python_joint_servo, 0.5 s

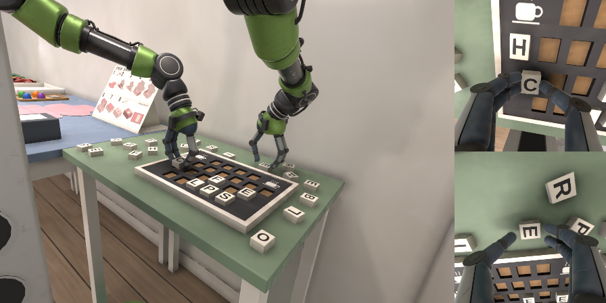R joints -13 18 49 43 -69 79, 516 -54 36, 0 -1 -100, 11 -99 1, 45, tips 0 -31 145, 12 30 146, -12 30 146. L joints -28 -22 94 31 -53 109, 287 81 41, 6 12 -99, 13 -98 -12, 26, tips 0 22 145, 12 -21 146, -12 -21 147. Torso joints 830. Base. Camera -89 -453 296, 69 65 -32, 71 -70 9
right.servo_j([-0.221, 0.318, 0.853, 0.742, -1.199, 1.386])
right.gripper.move(0.045)
right.move_thumb(0.000, -0.031, 0.145)
right.move_index(0.012, 0.030, 0.146)
right.move_middle(-0.012, 0.030, 0.146)
left.servo_j([-0.492, -0.385, 1.648, 0.543, -0.924, 1.910])
left.gripper.move(0.026)
left.move_thumb(0.000, 0.022, 0.145)
left.move_index(0.012, -0.021, 0.146)
left.move_middle(-0.012, -0.021, 0.147)
torso.move(0.830)
base.move(0.000, 0.000, 0.000)

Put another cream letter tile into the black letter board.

right.servo_j([-0.220, 0.348, 0.765, 0.758, -1.155, 1.341])
right.move_thumb(0.000, -0.031, 0.146)
right.move_index(0.012, 0.031, 0.146)
left.servo_j([-0.342, -0.353, 1.580, 0.728, -1.028, 1.722])
left.gripper.move(0.010)
left.move_thumb(0.000, 0.014, 0.143)
left.move_index(0.012, -0.014, 0.144)
left.move_middle(-0.012, -0.014, 0.145)
